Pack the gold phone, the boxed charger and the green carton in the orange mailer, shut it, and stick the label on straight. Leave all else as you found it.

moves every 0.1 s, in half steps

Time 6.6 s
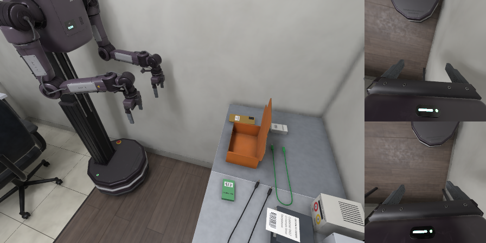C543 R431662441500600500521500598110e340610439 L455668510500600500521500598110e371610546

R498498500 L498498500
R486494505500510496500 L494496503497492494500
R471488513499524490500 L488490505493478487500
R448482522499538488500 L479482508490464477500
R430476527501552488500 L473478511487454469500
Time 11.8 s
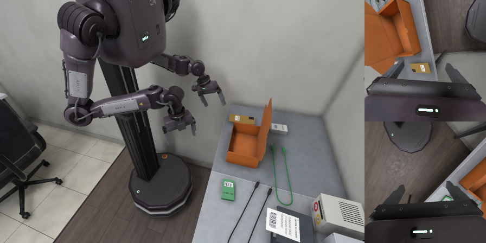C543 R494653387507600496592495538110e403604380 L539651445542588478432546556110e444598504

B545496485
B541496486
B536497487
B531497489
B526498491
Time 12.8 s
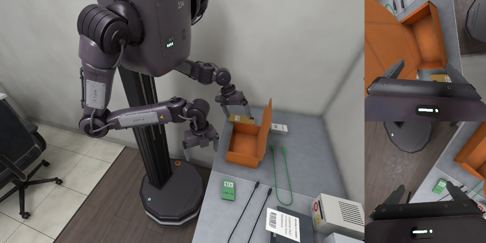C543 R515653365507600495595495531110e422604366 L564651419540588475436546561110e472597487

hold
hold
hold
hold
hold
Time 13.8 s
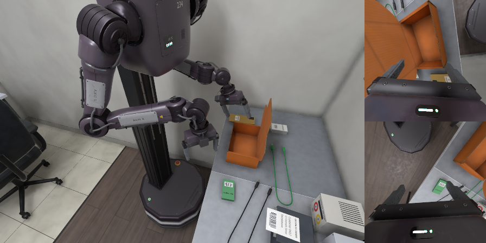C543 R515653365507600495595495531110e423604367 L564651420540588475436546561110e472598486

L520522541518528500500
L529536559522542500500
L533546571525550501500
L533552575528554502500
L532554574529556504500
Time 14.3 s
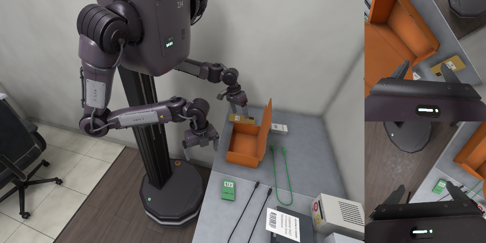C543 R515653365507600495595495531110e423604367 L571660433532593480461532587084e474599484

L534554573527556505500
L534554573527556505500
L531556567526554503500
L527554560524550504500
L519544544518540505500
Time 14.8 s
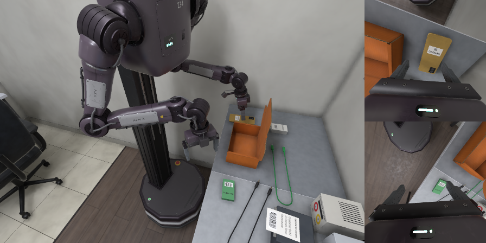C543 R515653365507600495595495531110e423604367 L581677454519598493515505599084e487605486

L511532526511528504500
L504518512505514502500
hold
hold
hold
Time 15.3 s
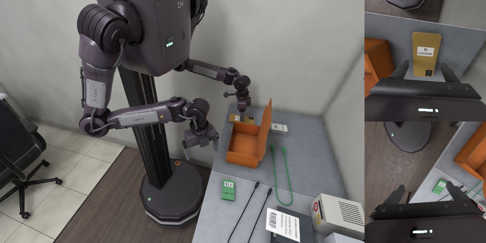C543 R515653365507600495595495531110e423604367 L583682457517599495528500596084e492606488

hold
hold
L497498499
L496498500
hold
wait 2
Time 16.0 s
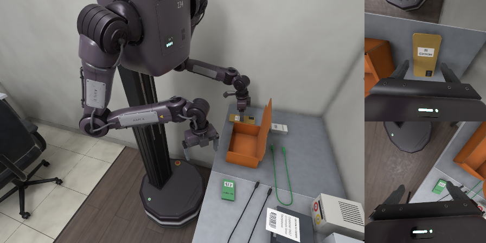C543 R515653365507600495595495531110e423604367 L582682457517599495528500596084e492606489

L499514498
L499530498499500498496
L500532500
L498526501
L497514499
